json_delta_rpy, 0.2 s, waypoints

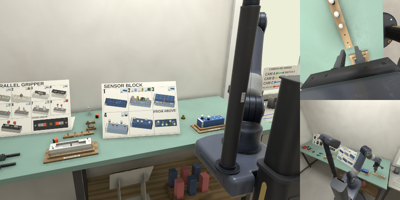R 400 -216 104, -1 1 -100, -100 -1 1, 30. Base. Camera -606 602 586, 90 -26 -35, -27 -96 -1

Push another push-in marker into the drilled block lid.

{"arm": {"position": {"x": 7.9, "y": -47.4, "z": -8.4}, "rotation": {"roll": -0.4, "pitch": -0.1, "yaw": 0.0}}, "base": {"forward": 0.0, "left": -0.2, "turn_left": 0.0}}
